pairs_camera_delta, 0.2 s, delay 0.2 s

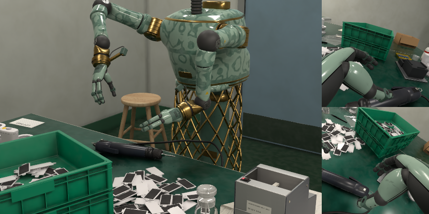R -182 -34 1613, 34 92 18, -46 33 -83, 63, tips 13 1 104, 18 77 105, 3 77 105. L -46 58 1548, -85 39 36, 32 -18 93, 58, tips 13 -4 104, 18 -75 106, 4 -74 105. Camera 617, -1 -96 -29

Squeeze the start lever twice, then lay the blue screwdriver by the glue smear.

R: position x=-1 y=+0 z=+0 thumb thumb_x=+0 thumb_y=+0 thumb_z=+0 index index_x=+0 index_y=+0 index_z=+0 middle middle_x=+0 middle_y=+0 middle_z=+0 | L: position x=+2 y=-2 z=-1 rotation rx=+0.0 ry=+0.1 rz=+0.1 grip=+1 thumb thumb_x=+0 thumb_y=+1 thumb_z=+0 index index_x=+0 index_y=+0 index_z=+0 middle middle_x=-1 middle_y=-1 middle_z=+0
